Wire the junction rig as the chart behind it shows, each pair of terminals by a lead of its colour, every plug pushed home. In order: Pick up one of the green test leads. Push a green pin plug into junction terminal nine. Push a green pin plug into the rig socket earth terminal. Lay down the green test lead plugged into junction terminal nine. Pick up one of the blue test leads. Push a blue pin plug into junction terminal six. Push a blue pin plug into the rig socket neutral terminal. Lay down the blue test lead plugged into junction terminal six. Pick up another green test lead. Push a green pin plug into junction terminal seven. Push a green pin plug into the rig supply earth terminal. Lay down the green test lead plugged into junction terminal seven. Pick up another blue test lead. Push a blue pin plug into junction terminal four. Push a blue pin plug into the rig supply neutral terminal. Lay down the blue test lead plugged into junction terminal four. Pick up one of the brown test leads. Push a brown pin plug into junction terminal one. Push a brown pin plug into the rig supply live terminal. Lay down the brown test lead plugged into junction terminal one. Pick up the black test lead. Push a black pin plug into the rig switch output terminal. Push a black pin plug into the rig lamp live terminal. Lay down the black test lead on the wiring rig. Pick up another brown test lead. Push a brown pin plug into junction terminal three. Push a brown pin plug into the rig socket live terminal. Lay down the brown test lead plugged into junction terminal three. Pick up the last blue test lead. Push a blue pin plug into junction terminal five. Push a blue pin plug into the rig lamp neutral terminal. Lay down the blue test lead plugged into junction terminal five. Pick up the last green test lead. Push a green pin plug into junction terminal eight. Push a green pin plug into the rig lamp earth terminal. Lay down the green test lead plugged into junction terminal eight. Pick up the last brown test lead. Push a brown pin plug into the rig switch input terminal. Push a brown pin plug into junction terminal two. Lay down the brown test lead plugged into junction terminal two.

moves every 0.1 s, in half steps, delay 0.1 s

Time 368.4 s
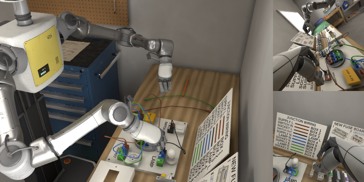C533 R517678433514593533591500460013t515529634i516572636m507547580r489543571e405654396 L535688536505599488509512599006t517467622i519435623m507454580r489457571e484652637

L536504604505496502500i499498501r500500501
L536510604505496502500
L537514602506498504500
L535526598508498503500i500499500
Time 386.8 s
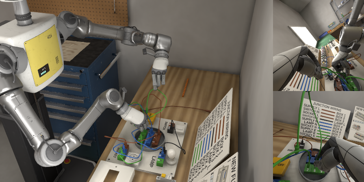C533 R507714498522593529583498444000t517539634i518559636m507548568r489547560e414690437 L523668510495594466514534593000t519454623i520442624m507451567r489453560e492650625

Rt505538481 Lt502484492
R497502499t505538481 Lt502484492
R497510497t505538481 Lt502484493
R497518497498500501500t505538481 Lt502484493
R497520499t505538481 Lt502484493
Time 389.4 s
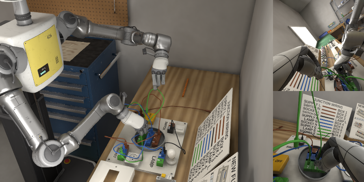C533 R507721498522593528583497444000t517540634i518560636m507548568r489547560e411692438 L523668510495594466514534593000t519454623i520442624m507451567r489453560e492650625

R494526501501500502500t505540478 Lt502484492
R494530501t505540479e496504500 Lt502484493
R494530501t505539479e497502499 Lt502484493
Rt505539479 Lt502484493
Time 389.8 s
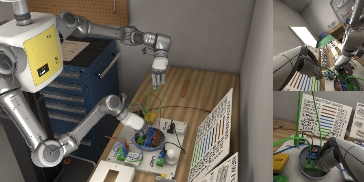C533 R506722498523593528583496444000t517541633i518561636m507549568r489547560e411692437 L522668510495594466514534593000t519454623i520442624m507451567r489453560e492650624

Rt505539479 Lt502484492
Rt505539479 Lt502484492
Rt505538479i509456473 Lt502484493
R497514499t504532485i507462480 Lt502484493
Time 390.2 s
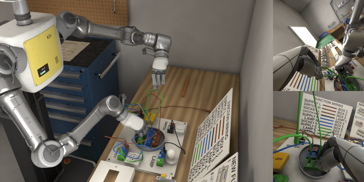C533 R506723498523593528583496444000t517541633i518561636m507549567r489547560e411692437 L522668510495594466514534593000t519454623i520442624m507451567r489453560e492650624

R497504499t502524490i505470486m500500499r500500499 Lt502484493
R499500498t501517494i503477491 Lt502484492
R501496497t501513496i503482493 Lt502484492
R499494498t501511497i500486495m500500501 Lt502484493
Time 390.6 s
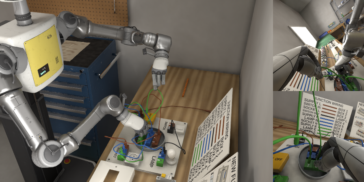C533 R507722498522594528583497444000t517540634i523556636m507549566r489547560e411692437 L523668510495594466514534593000t519454623i520442624m507451567r489453560e492650625

R499492498t501509498i497493498 Lt502484493
Rt501507498i498495498r500499501 L497498499t502484493
Rt501506498m500500502 Lt502484492
Ri500495498m500499503r500499502 Lt502484492
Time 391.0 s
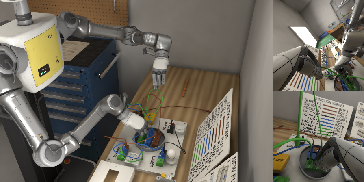C533 R507722499521593528583498444000t517539634i519555635m507549567r489547560e412692438 L523668510495594466514534593000t519454623i520442624m507451567r489453560e492650625

Ri500496499m500499503r500499502 Lt502484493
Rm500500503r500499502 Lt502484493
Rt500504499i500498499m500500503r500499503 Lt502484493
R495496493t499498500i499506500m500499506r500499505 Lt502484492
